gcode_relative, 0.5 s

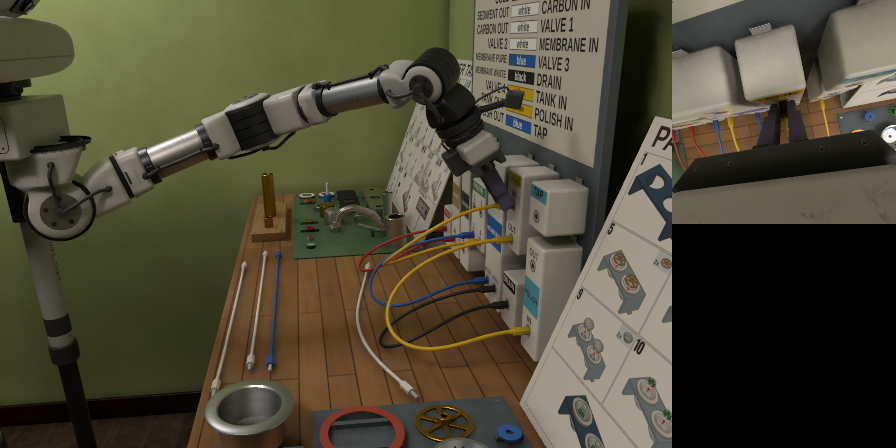R 962 -121 256, 51 0 -86, 0 -100 0, 11. Base. Camera 658 -950 505, 5 95 -31, 100 -6 -4

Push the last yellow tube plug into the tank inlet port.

G91 G1 X1.1 Y-0.7 Z0.6 A-0.1 B-0.3 C-0.1 S26.4
M100 (base) -0.4 0.0 0.0
